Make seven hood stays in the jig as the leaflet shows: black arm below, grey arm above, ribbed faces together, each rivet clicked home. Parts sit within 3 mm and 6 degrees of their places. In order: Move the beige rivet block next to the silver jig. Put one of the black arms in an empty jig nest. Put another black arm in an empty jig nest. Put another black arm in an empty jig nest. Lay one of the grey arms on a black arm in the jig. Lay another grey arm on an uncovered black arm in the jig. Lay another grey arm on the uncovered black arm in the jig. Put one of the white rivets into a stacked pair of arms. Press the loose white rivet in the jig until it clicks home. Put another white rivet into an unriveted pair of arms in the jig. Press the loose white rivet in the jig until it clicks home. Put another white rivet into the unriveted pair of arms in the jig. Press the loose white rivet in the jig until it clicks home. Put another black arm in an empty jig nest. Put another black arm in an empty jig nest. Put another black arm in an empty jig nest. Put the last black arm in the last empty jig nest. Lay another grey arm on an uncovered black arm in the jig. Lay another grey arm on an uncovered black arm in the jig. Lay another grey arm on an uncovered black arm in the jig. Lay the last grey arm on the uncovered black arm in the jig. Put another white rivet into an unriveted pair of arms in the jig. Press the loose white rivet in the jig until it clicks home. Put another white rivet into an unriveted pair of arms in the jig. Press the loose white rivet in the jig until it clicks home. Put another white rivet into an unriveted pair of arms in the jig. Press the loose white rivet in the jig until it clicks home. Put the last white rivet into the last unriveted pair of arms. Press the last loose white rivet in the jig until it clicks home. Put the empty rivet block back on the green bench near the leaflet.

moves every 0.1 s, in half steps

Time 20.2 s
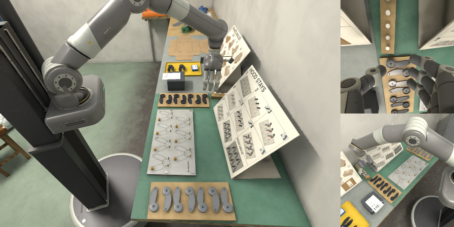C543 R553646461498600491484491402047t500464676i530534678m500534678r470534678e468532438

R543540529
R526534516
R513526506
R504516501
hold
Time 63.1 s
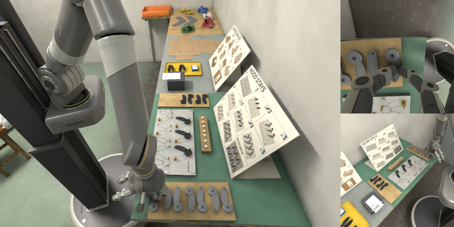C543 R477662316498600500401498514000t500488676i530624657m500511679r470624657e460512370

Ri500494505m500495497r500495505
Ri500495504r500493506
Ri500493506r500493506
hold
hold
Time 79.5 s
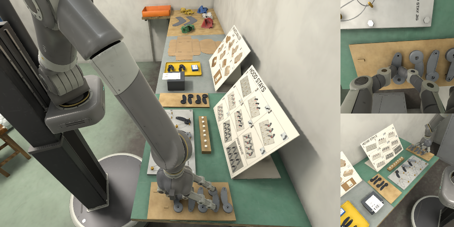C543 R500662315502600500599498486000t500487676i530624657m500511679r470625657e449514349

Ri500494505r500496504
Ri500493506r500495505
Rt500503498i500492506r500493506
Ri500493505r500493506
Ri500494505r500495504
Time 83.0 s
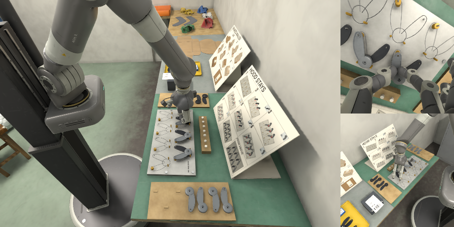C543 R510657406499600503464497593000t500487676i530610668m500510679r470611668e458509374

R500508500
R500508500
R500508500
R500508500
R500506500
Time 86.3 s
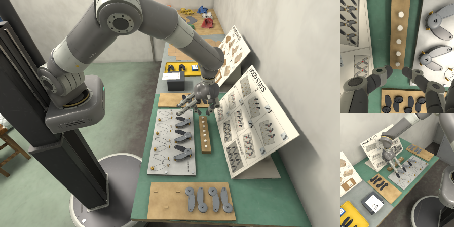C543 R536653413497600500400497504020t500478676i530624657m500520678r470624658e472525370

hold
R500514497
R500528497
R500530500
R500522500
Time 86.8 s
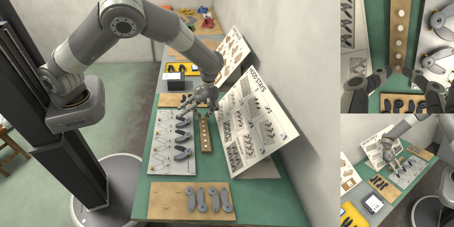C543 R536657413497600500400497504020t500478676i530624657m500520678r470624658e474527370

R498516499500500497500
R498512499
R500506500
hold
hold
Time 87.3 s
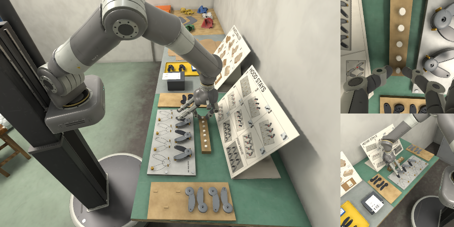C543 R536660413499600500400499504020t500478676i530624657m500520678r470624658e474528370

Rt500504500m500496500
Rt500505500m500495500
Rt500505500m500495500
Rt500505500m500495500
Rt500505500m500495500
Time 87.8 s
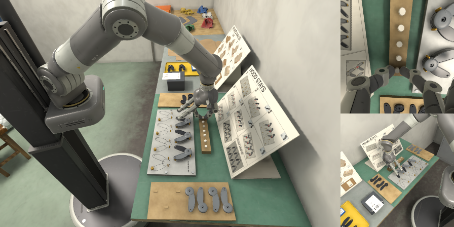C543 R536660413499600500400499504009t500483676i530624657m500515678r470624658e474528370

Rt500505500m500498500
Rt500502499m500496498r500500499
Rt500504498i500496504m500491496r500497503
Ri500492507r500493505
Rt500505498i500491507m500491497r500493505
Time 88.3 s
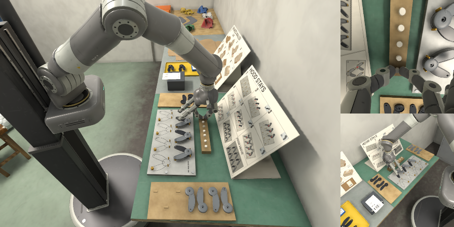C543 R536660413499600500400499504006t500484676i530619662m500513678r470617663e474528370

Rt500506498i500492506r500493505
Ri500494504r500492505
Ri500492505r500492505
Ri500492505r500492505
Ri500492505r500492505
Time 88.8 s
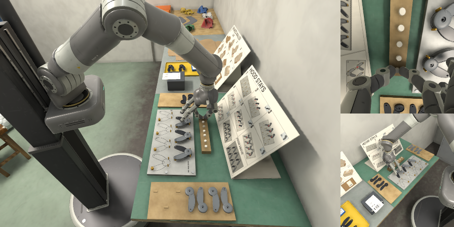C543 R536660413499600500400499504006t500484676i530608669m500513678r470607670e474528370

R500496500i500493504r500493504
R500486500
R497472500
R491458498i500498501
R478450495
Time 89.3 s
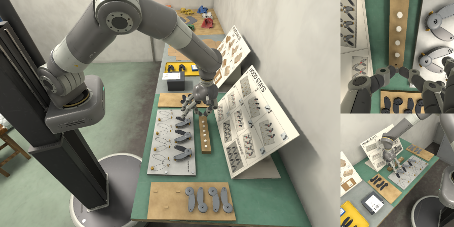C543 R535654413499600500400499504006t500484676i530601673m500513678r470601673e471524369

R447464493
R422484492e454458484
R425502492
R445516492
R467524497
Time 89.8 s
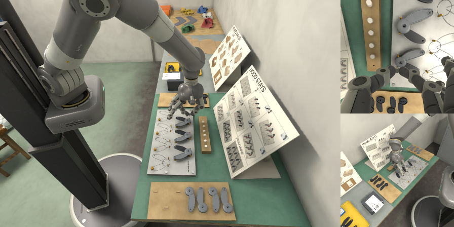C543 R518652411499600500400499504006t500485676i530601674m500513678r470601674e462515367

R483524499
R493514499
hold
hold
R499506502488500498500
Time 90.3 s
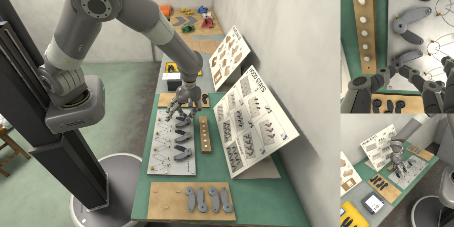C543 R517654410499600499400499505006t500485676i530601674m500513678r470601674e462515367

R498512503478500495500
R498512506484500495500
R499508502
R500508497
R501510498
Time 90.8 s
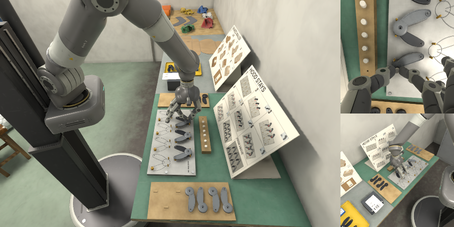C543 R516657410502599490400502505006t500484676i530601674m500513678r470601674e465515375

R499510502
R497510500
R498510499
hold
hold
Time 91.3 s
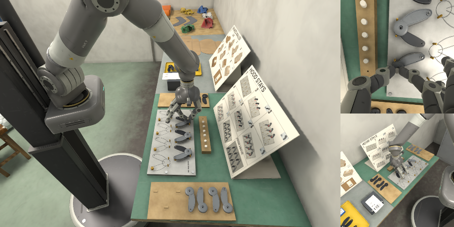C543 R517657410502599490400502504006t500484676i530601674m500513678r470601674e465515375

hold
R500500500500500500500
Ri500499500m500493498
hold
hold
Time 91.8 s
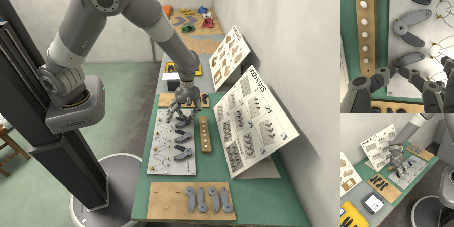C543 R517657410502599490400503505006t500484676i530600674m500513678r470601674e464515375

hold
R500500500
hold
hold
hold
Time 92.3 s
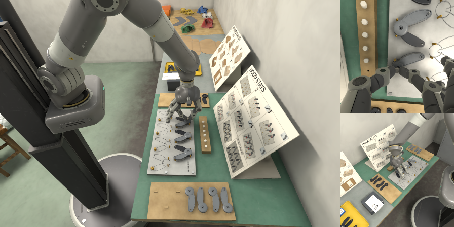C543 R517657410502599490400503504006t500484676i530600674m500513678r470601674e464515375

R500500500
hold
hold
hold
Rm500494498
Rt500502499m500497499
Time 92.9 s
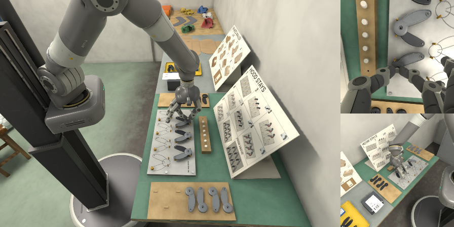C543 R516657410502599490400502504006t500484676i530600674m500513678r470601674e464514375

Rt500499500m500501500
Rt500498500m500502500
Rt500497500m500503500
Rt500497500m500503500
hold
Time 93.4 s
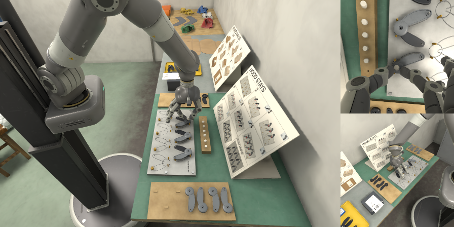C543 R517657410502599490400502504012t500481676i530600674m500517678r470601674e464515375

Ri500511494r500511494
Rt500503500i500525483m500498500r500524483
R498500499508500506500t500506500m500495500
R500502497518500512500m500495500
R501502496518500509500t500506500m500494500r500505496
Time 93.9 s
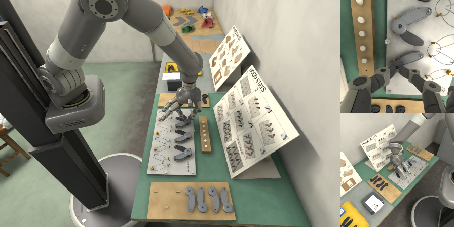C543 R516657410497600498400497505005t500485676i530624658m500513678r470624657e465517370

R500500497509500505500t500506500m500494500
Rt500505500m500494500
Rt500504498i500499501m500496498r500499501
R501504498t500505498i500495504m500494497r500493506
R500508500i500494505r500493506
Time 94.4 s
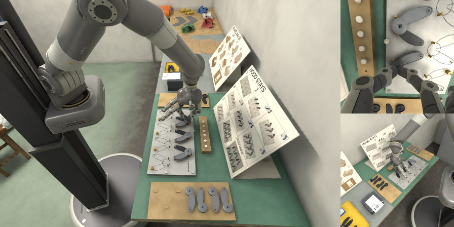C543 R516657410495600500400495504000t500490676i530622659m500509678r470621660e465518367

R499510502i500494505m500494498r500492506
R500510500i500495504r500493505
R500510500i500494504r500494504
R500508500i500494505r500496503
R500510500i500495504m500494498r500496503
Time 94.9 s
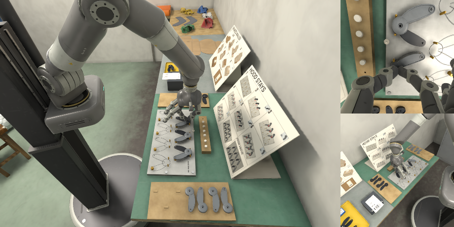C543 R516659410496600500400496504000t500491675i530613666m500510678r470612667e466519367

Ri500494504m500493497r500496503
R497508500t500503499r500495503
Ri500496503
Ri500497502r500497502
R497510500t500504499m500492497
hold
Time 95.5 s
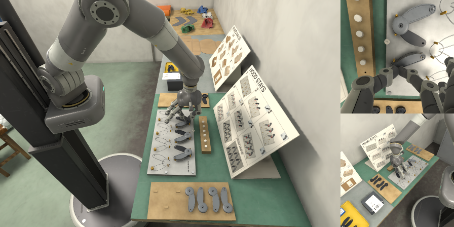C543 R517659410496600500400496504000t500492675i530605671m500510678r470606671e466519367

R497512500
Rr500499500
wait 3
R497514500
hold
hold
R497496500t500506498i500499500m500488495
R498478499502502501500t500507497i500498501m500486494r500499501
R502466491507512501500t500503498i500504498m500491496r500504498
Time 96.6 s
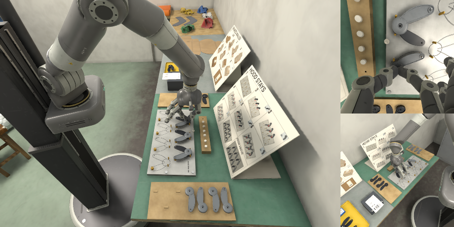C543 R516658410496600500400496505000t500491676i530604671m500509678r470605671e465518367

R504468482513522500500t500495500i500513491m500502499r500512492
R510476475522534497500t500489500i500516489m500508500r500518487
R511484470529544495500i500515488m500509500
R509490463535556492500r500509493
R507496459538566487500i500505496
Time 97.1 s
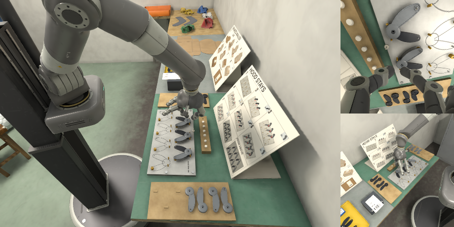C543 R519651404504597522408494540013t500481676i530622659m500517678r470624658e454516352

R505500461536566480500
R503504464534562476500
R502508471527554478500
R502512478521544481500
R501516486512530484500
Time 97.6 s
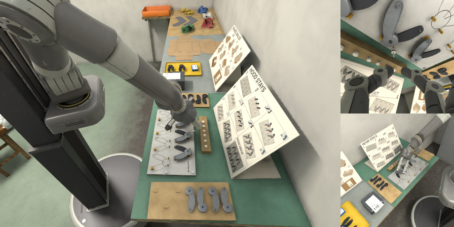C543 R521652395538585537441491580015t500480676i530625657m500518678r470625657e442516338

R500518490507518491500
R499512494504508495500
R500506500
hold
R500500500
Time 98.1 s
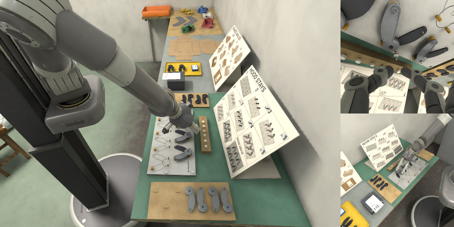C543 R521655394545582537447491584015t500480676i530625657m500518678r470625657e442518337

R500502500
R499512502
R499524502
R500528500500502500500
R498524499
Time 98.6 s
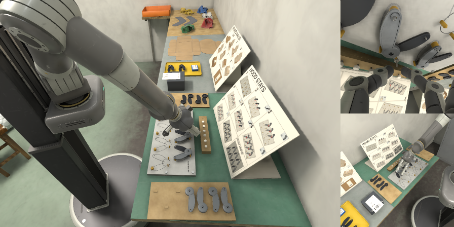C543 R521660394545582536448491585015t500480676i530625657m500518678r470625657e446520337

R497518500
R500514500
hold
R500502500
Rt500504500m500496500
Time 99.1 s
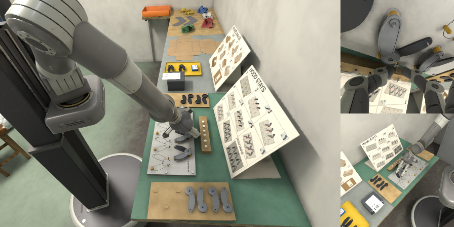C543 R521662394545582536448491585015t500480676i530625657m500518678r470625657e448522337

hold
Rt500504500m500496500
Rt500504500m500496500
Rt500504500m500496500
Rt500504500m500496500
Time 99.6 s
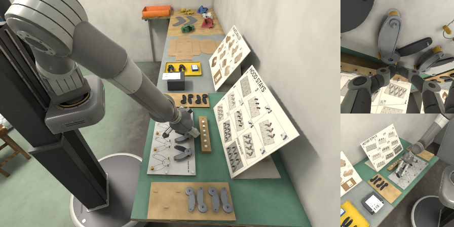C543 R521662394545582536448491585003t500486676i530625657m500512678r470625657e448522337

Rt500504500m500495500
Rt500499500m500499500
Rt500502499i500498502m500496498r500498502
Ri500495504r500495504
Rt500504499i500494505m500495498r500494505
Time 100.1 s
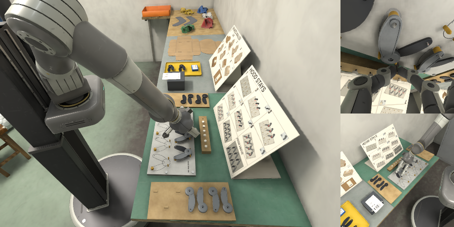C543 R521662394545582536448491585001t500486676i530621660m500510678r470621660e448522337

Ri500495504r500495504
Ri500494505r500494505
Ri500494504r500494504
hold
hold
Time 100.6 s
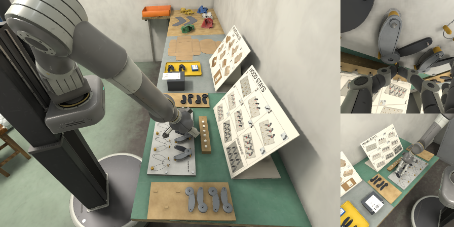C543 R521662394545582536448491585000t500487676i530613666m500511678r470613666e448522337

R500486500i500497502r500497502
R500470500
R497454508499502502500
R493446515498506503500
R490452528495514509500
